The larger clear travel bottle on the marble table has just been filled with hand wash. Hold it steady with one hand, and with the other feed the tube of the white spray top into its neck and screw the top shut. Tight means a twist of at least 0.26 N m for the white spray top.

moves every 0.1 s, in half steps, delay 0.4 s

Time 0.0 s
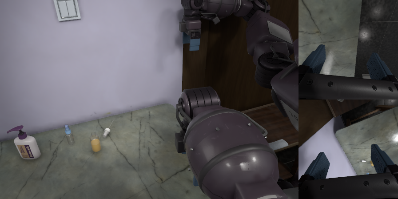C531 R539582487500600500516500401094e617554521 L523614349500600500515500401094e546578265

hold
R502492500e509482496 L502492500
R506476501500500502500e523450488 L502472500500500502500e509494506
R510458500499500504500e527424487 L504452501499500504500e521484510
R510446500499500504500e522418492 L506442501499500504500e528470511
R504440501500500502500e511424496 L504440501e530462512
R498452502e502440502 L500454500500500500500e528466511
R496462499e497452507 L498464500e528468511
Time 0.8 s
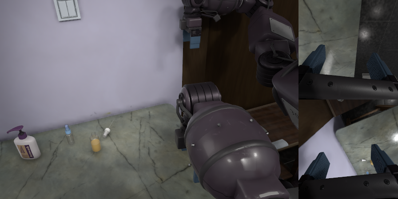C531 R540578487499600499516500401094e619550519 L523609349499600500515500401094e546577266

R498462500e496456509 L500464500e530466512
R500460500e494458511 L500460500500500500500e530466514
R498464500e490462512 L498466500500500498500e530470514
R492472499500500498500e484466511 L496476499e528476515
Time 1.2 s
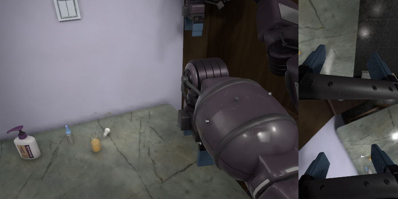C531 R541565487498600499516500401094e622531519 L524596349498600500515500401094e554568269

R490482498501500496500e482472511 L494486499500500498500e526486515
R492496499501500496500e485484505 L496500499501500496500e514506513
Re492494501 Le503514507
R494504499 L496506497
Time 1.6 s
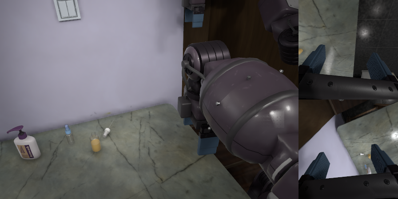C531 R540557487498600499516500401094e620523522 L524589349498600500515500401094e561561272

R498496500
hold
hold
R494502499500502500500 L497502504500504502500
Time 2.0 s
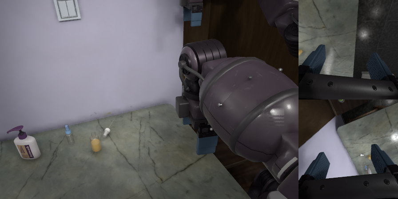C531 R539558487501600500516500401094e617521522 L523590349501600500515500401094e562562274

R489506496500504500500 L493504507501510504500e498488502
R485506493500510500500 L487500514502520509500e498476502
R480508488500516500500 L483500517502528513500e497480506
R468516484500522500500 L475506524501540516500e494494511
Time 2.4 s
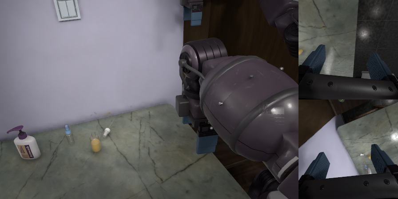C531 R539557487500600500515500401094e618521522 L523589349500600500515500401094e562562273

R457522480500526500500 L467510533502550521500
R449524476502530500500 L462508540502558525500
R448524474502534500466 L460508541499564528500
R446528474500536500500 L459510543494566531500
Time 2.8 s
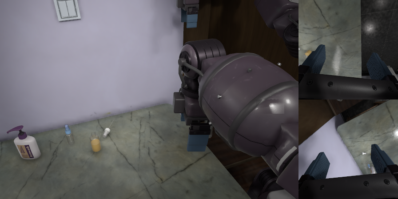C531 R535559485500600500506500400094e613524523 L520590352493600502498502400094e562559274

R444528473500536502500 L459510543492566533500
R444528473502536502500 L459508543489564535500
R446526472502536500500 L457508543485564536500e492496519
R446528472500536500500 L457508543483562537500
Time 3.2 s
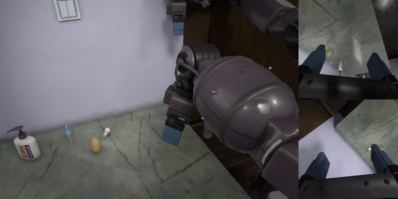C531 R524564479501600501483501402094e598535524 L512592360476597509454497411094e560561278

R444528473500536502500 L459508543481560537500
R444528473502536502500 L461510544477558538500
R444528473502534500500 L458508541474556540500
R446528474500534500500e457512470 L459508543472554542500
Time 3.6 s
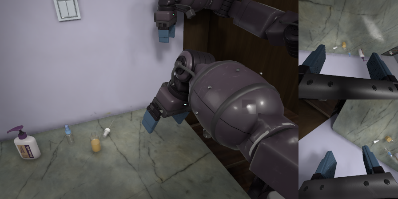C531 R510571472501600501453501412060e580549519 L502594371456588517420470449094e557561284

R446528474500536502500e459500468 L459506543470552543476
R444526473502536502500 L461506544468550543500
R444528471502536500500 L460506541463546544500
R444528473500536502500 L460508541461544544500e489486539
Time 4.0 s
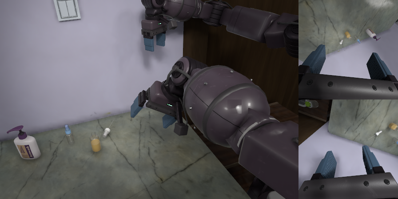C531 R500576467501600502434502425060e570554514 L494596379442578523419443487094e555562288

R446528474500534502500 L459506543461540546500e488486541
R446526474502534502500 L461506544459538547500
R444528471502536502500 L462508542457536547500
R444530473502536502500 L460506541454532548500
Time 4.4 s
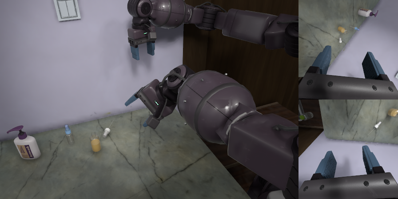C531 R486583461501600503414502448060e558558504 L484598390427561530449422536070e553560297

R446528474502536502500 L462504542454528548500
R446526472500534502500 L462504542452524548500
R444528471500534502500 L462506542452522550500
R444528473502534500500 L464508540452518548500
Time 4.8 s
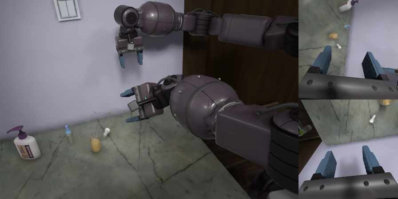C531 R475588455501600503405502470060e551561496 L477599398418546534486426566070e551559304

R448526474502534500500 L466506538453514546500
R455522477502530502500 L469502533458512541500
R463520483502524502500 L476504528465510534500
R470516486500518502500 L482502521474506528500
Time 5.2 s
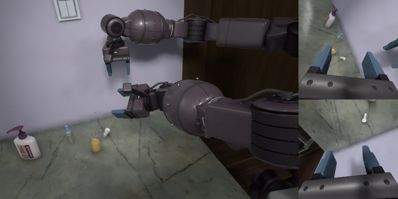C531 R462595449501600504400501499060e541564480 L468601409410524537526461588070e549561320

R478510488500512502500 L485504515482502521500e506508536
R489506496500508502500 L492502509490500512500
hold
R500500500
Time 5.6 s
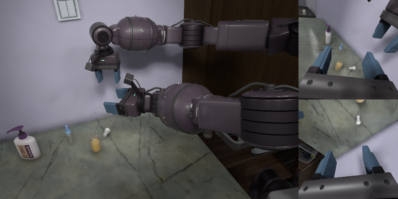C531 R454599444501600505402500518060e536565468 L462602415409509540539495592070e550564331

hold
L498500500
R500508500500500498500 L498508500e495514493
R498526500e493530507 L498524500500500498500e489536484
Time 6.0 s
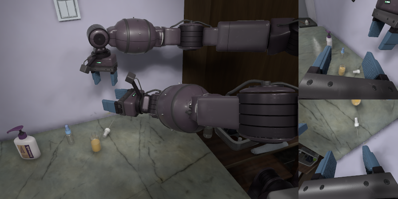C531 R452600444500600504402499521060e535565465 L461602416408506539539501592070e550564334

R496544499e487558516 L498546500501500496500e478556476
R496552501500500498500e483576525 L494554499e471566470
R500556502503500496500e481584527 L498558500500500498500e467576469
R500558500e481586525 L500558500e467578469
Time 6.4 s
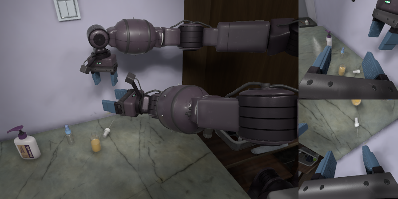C531 R452601444501600505402500521060e535565465 L461603416408506539539501592070e550565333

R498550500e483580525 L498550500e467570471
R500544502e483574525 L500544502500502500500e466564473
R500540500e483568523 L500540502e468562476
R502538498e482568519 L500540500500500500500e468564478
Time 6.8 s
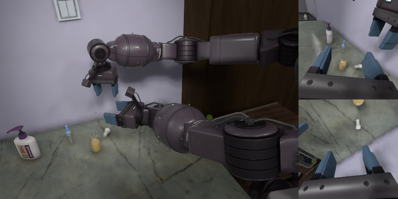C531 R452614444503600506402502521060e532581469 L460616416408509539539500592070e545580328

R500540500e483568517 L500540500e470564478
R500540502500500498500e483568515 L500540500e471568480
R500536500e483564515 L500536500e471566482
R500534500e483558517 L500534500e471566482
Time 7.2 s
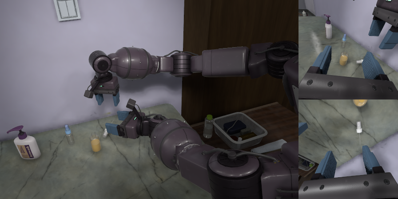C531 R452624444503600506402501521060e528597475 L460627416409509540540500592070e537595322

R500536500e486552522 L500536500e475572483
R502534500500500502500e487544524 L502534500e476572485
R502530500e487540524 L500530500500500502500e478568488
R502530500e488538522 L502530502e481572490
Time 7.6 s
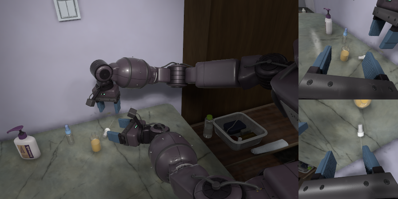C531 R452634444503600506402502521060e524615480 L460636416409509540540500592070e529613317

R500530498500500502500e488536518 L500530500500500502500e483574491
R500524500e489534516 L500526500e485570491
R502512500500500502500e489530514 L502514500499500504500e487564494
R502504500500500502500e492518509 Le494548497
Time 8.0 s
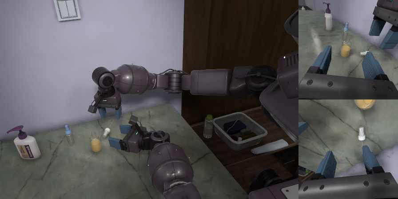C531 R452640444502600506402501521060e522622483 L461642416409509540540500592070e525624315

R500496500 L500496500
L500494500502500502500
hold
hold
